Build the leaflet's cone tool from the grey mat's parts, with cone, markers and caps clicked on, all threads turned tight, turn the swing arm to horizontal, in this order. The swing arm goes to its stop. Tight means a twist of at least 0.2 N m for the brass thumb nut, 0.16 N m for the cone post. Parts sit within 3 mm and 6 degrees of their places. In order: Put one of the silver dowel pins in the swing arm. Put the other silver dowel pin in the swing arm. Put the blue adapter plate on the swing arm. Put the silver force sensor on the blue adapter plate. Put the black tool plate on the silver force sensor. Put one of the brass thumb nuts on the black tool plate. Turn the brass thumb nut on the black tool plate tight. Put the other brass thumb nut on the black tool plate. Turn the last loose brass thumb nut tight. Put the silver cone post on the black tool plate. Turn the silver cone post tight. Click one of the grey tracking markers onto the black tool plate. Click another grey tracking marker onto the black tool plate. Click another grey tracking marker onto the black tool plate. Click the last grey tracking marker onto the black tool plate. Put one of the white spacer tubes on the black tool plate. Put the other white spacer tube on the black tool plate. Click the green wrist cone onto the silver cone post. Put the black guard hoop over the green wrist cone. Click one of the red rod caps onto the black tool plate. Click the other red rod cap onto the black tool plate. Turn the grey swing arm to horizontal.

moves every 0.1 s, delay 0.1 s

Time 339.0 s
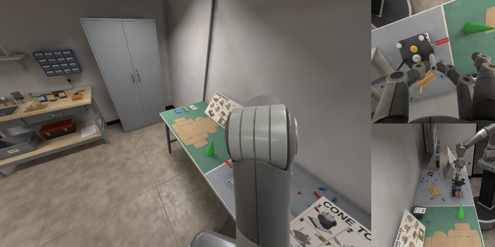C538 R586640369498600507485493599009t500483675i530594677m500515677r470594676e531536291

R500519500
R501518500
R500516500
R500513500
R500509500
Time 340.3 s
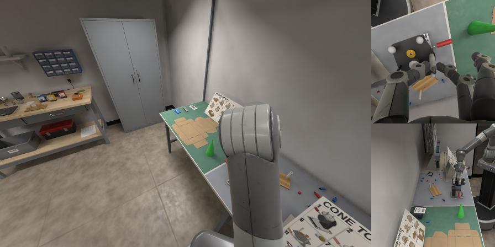C538 R586652369499600507485493599012t500482676i530594677m500517678r470594676e530539297

Rt500496500m500503500
Ri500502499m500503500r500502499
Rt500497500i500504498r500504498
Ri500516491m500502500r500514493
Rt500498500i500520489r500522488
Ri500520488r500520488
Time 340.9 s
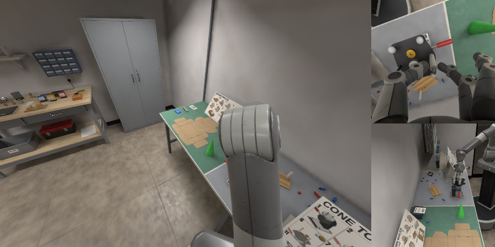C538 R586652369499600507485493599020t500477676i530599674m500521678r470599674e530539297

R504498501t500497500i500515489m500502500r500514490
R510494503500501500500i500509493m500502500r500509493
R519494504500502500500r500506495
R529499505500503499500i500505496r500504497
R538504505500504500500
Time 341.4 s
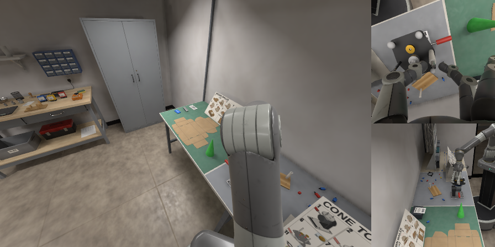C538 R591650370499600507487493599025t500475676i530622660m500523678r470623659e532540299

R546509504500505500500r500501499e519517526
R551513502500505500500i500501499
R552516500500505500500i500502498
R553518499500505500500r500502498
R554520498500505499500r500503497
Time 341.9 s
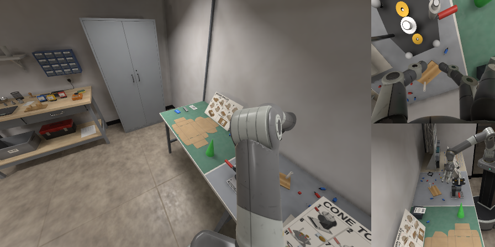C538 R616656371499600506496494600026t500474676i530623659m500523678r470623659e544549312

R553521498500506499500i500503497e532525520
R552521498501506499500e533527519
R552521498501505499500e536528515
R552522497500505500500e539529511
R551523497500505500500e540531508
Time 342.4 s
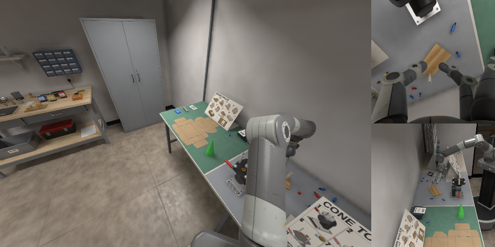C538 R645667370500600505506495600026t500474676i530622659m500523678r470622659e564564322

R551523498501505499500e540532505
R550524498501505499500e540534502
R548525497501505499500e540536499
R544525498501504499500e537536496
R537523498501503499500
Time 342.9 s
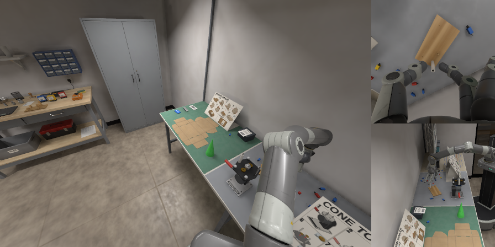C538 R673681368500600504516496599026t500474676i530622659m500523678r470622659e587584325

R527520499501503499500
R518519500
R509514501
R503507501
hold
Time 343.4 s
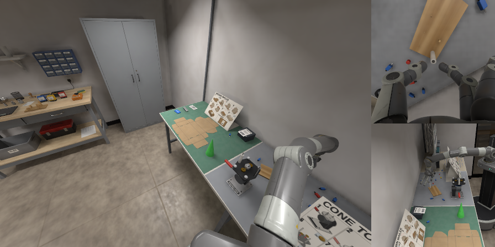C538 R686692367500600504520496598026t500474676i530622659m500523678r470622659e601599322

hold
hold
hold
R500506501
R500512501
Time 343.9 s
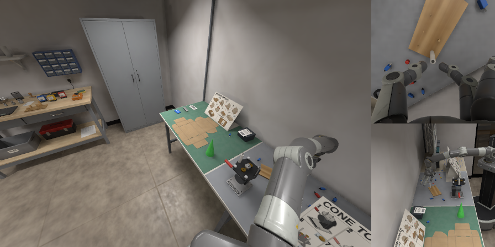C538 R687692368501600505519495598026t500474676i530622659m500523678r470622659e601599322

R500515501
R500514500
R500512500
R500509500
hold
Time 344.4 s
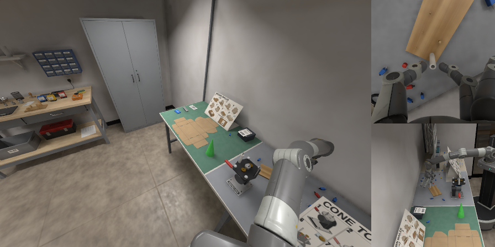C538 R687700368501600504519495598026t500474676i530622659m500523678r470622659e602603322

R499501500
hold
Rt500504500i500502498m500496500r500502498
Rm500495500
Rt500504500m500495500
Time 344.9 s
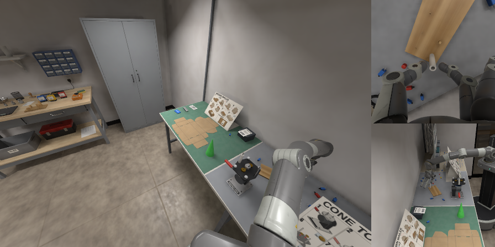C538 R687701368501600505519495598023t500475676i530622660m500522678r470622660e602603322

Rt500504500i500503497m500495500r500503497
Rt500504500m500495500
Rt500504500m500495500
Rt500500501m500499499
Rt500506497i500502498m500489495r500502498
Rt500513494i500498501m500478490r500499501
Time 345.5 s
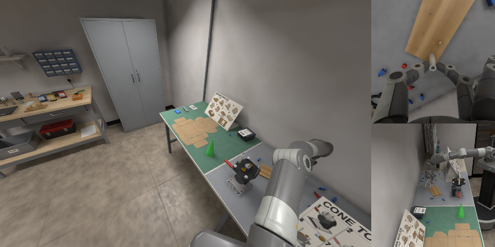C538 R687701368501600505519495598013t500480676i530621660m500516679r470621661e602603322

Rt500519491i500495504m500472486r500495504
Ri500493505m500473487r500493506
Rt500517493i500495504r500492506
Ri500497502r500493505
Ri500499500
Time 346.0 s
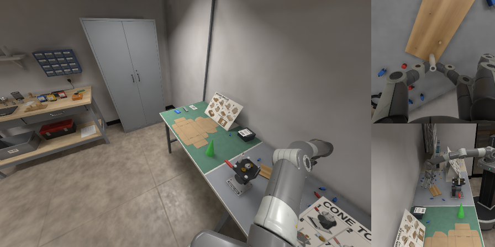C538 R687701368501600505519495598010t500482675i530609669m500514677r470613667e602603322

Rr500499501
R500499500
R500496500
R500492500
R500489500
